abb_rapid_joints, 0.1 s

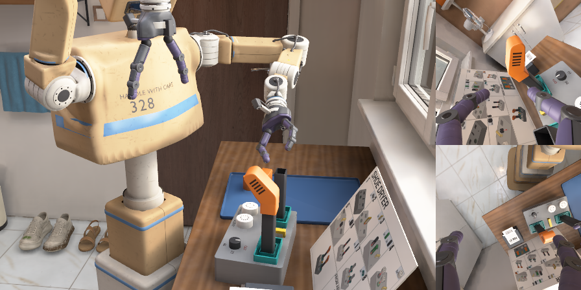R joints 164 4 -143 80 -85 77 40, 342 -225 1363, 0 0 -100, 0 100 0, 126, tips 0 -74 146, 0 74 147. L joints 87 53 -99 127 -17 -20 137, 438 80 1137, 52 -73 -44, -76 -17 -62, 54, tips 0 36 146, 0 -35 147. Torso joints 605. Base. Camera 1060 -906 1626, -59 71 -38, 77 64 -1
T_ROB_R: MoveAbsJ [163.6,3.6,-143.4,79.5,-84.9,77.3,40.1], vmax, fine, tool0;
T_ROB_R: g_MoveTo 126.1;
T_ROB_R: Set_thumb [0.0,-74.4,146.1];
T_ROB_R: Set_index [0.0,73.6,146.7];
T_ROB_L: MoveAbsJ [87.2,52.7,-99.0,126.6,-16.6,-20.5,136.5], vmax, fine, tool0;
T_ROB_L: g_MoveTo 54.1;
T_ROB_L: Set_thumb [0.0,35.7,145.6];
T_ROB_L: Set_index [0.0,-35.0,146.5];
Set_torso [604.8];
Set_base [0.0,0.0,0.0];

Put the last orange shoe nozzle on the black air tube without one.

T_ROB_R: MoveAbsJ [163.5,3.9,-142.9,79.7,-85.0,76.8,40.4], vmax, fine, tool0;
T_ROB_L: MoveAbsJ [92.7,60.4,-99.2,125.7,-27.6,-8.9,137.7], vmax, fine, tool0;
T_ROB_L: g_MoveTo 54.4;
T_ROB_L: Set_thumb [0.0,35.8,145.6];
T_ROB_L: Set_index [0.0,-35.2,146.6];
Set_torso [605.8];
Set_base [0.0,0.3,0.0];
